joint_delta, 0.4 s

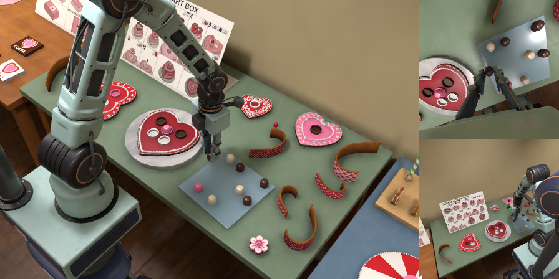R joints -3 25 -16 127 14 29 -11, 399 -72 75, 0 0 -100, -21 -98 0, 24. Torso joints 418. Base. Camera -253 -627 1074, 51 44 -74, 65 -76 -1

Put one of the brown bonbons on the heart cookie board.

R357493497475489534672499 B500500500
